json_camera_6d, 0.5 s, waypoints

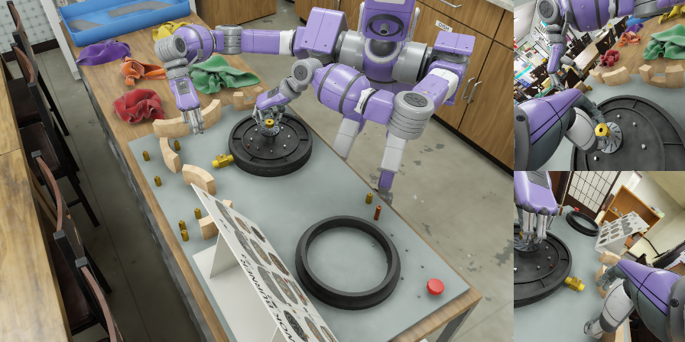R -187 -149 1286, 4 68 73, 33 68 -66, 68, tips 15 5 124, 24 88 126, 6 88 125, -10 40 66. L 39 -153 1307, 3 67 74, 99 5 -9, 20, tips 15 -28 124, 23 -63 126, 7 -63 125, -10 -43 56. Base. Camera 967, -4 -69 -73
{"right": {"position": [-0.187, -0.149, 1.286], "rotation": [0.941, -0.273, 0.198, 0.334, 0.677, -0.656], "gripper": 0.068, "thumb": [0.015, 0.005, 0.124], "index": [0.024, 0.088, 0.126], "middle": [0.006, 0.088, 0.125], "ring": [-0.010, 0.040, 0.066]}, "left": {"position": [0.039, -0.153, 1.307], "rotation": [0.099, -0.736, 0.670, 0.995, 0.055, -0.087], "gripper": 0.020, "thumb": [0.015, -0.028, 0.124], "index": [0.023, -0.063, 0.126], "middle": [0.007, -0.063, 0.125], "ring": [-0.010, -0.043, 0.056]}, "base": [0.000, 0.000, 0.000]}

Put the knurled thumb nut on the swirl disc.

{"right": {"position": [-0.187, -0.149, 1.286], "rotation": [0.941, -0.273, 0.198, 0.334, 0.677, -0.655], "gripper": 0.068, "thumb": [0.015, 0.006, 0.124], "index": [0.024, 0.088, 0.126], "middle": [0.006, 0.088, 0.125], "ring": [-0.010, 0.041, 0.065]}, "left": {"position": [0.039, -0.149, 1.312], "rotation": [0.099, -0.726, 0.680, 0.994, 0.037, -0.105], "gripper": 0.005, "thumb": [0.017, -0.042, 0.120], "index": [0.022, -0.053, 0.123], "middle": [0.006, -0.059, 0.124], "ring": [-0.010, -0.042, 0.056]}, "base": [0.000, 0.000, 0.000]}
